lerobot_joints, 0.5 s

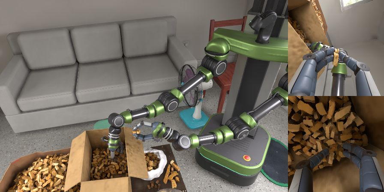R joints 25 61 39 24 -73 139, 758 -494 57, -8 1 -100, -96 -26 7, 34, tips 0 -26 145, 12 25 146, -12 25 147. L joints -34 53 49 124 -42 49, 723 -367 297, 49 -87 -10, -24 -25 94, 5, tips 0 12 145, 12 -11 146, -12 -10 145. Torso joints 121. Camera 1285 126 1078, -63 -48 -60, -58 81 -5
{"right_j1.pos": 25.1, "right_j2.pos": 60.8, "right_j3.pos": 39.4, "right_j4.pos": 24.4, "right_j5.pos": -73.3, "right_j6.pos": 139.2, "right_grip.pos": 27, "right_thumb_x.pos": 0.0, "right_thumb_y.pos": -26.2, "right_thumb_z.pos": 145.4, "right_index_x.pos": 11.5, "right_index_y.pos": 25.3, "right_index_z.pos": 146.3, "right_middle_x.pos": -11.5, "right_middle_y.pos": 25.1, "right_middle_z.pos": 146.8, "left_j1.pos": -34.4, "left_j2.pos": 53.0, "left_j3.pos": 49.4, "left_j4.pos": 124.3, "left_j5.pos": -42.2, "left_j6.pos": 48.8, "left_grip.pos": 4, "left_thumb_x.pos": 0.0, "left_thumb_y.pos": 11.8, "left_thumb_z.pos": 144.8, "left_index_x.pos": 11.5, "left_index_y.pos": -11.1, "left_index_z.pos": 145.7, "left_middle_x.pos": -11.5, "left_middle_y.pos": -10.1, "left_middle_z.pos": 145.4, "t1.pos": 121.3}

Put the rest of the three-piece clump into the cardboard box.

{"right_j1.pos": 25.1, "right_j2.pos": 62.7, "right_j3.pos": 44.7, "right_j4.pos": 23.7, "right_j5.pos": -79.9, "right_j6.pos": 142.2, "right_grip.pos": 27, "right_thumb_x.pos": 0.0, "right_thumb_y.pos": -26.4, "right_thumb_z.pos": 145.8, "right_index_x.pos": 11.5, "right_index_y.pos": 25.2, "right_index_z.pos": 146.3, "right_middle_x.pos": -11.5, "right_middle_y.pos": 24.9, "right_middle_z.pos": 146.8, "left_j1.pos": -34.4, "left_j2.pos": 53.0, "left_j3.pos": 49.5, "left_j4.pos": 124.3, "left_j5.pos": -42.2, "left_j6.pos": 48.8, "left_grip.pos": 0, "left_thumb_x.pos": 0.0, "left_thumb_y.pos": -10.1, "left_thumb_z.pos": 133.8, "left_index_x.pos": 11.5, "left_index_y.pos": 8.0, "left_index_z.pos": 136.6, "left_middle_x.pos": -11.5, "left_middle_y.pos": 8.4, "left_middle_z.pos": 135.8, "t1.pos": 121.4}
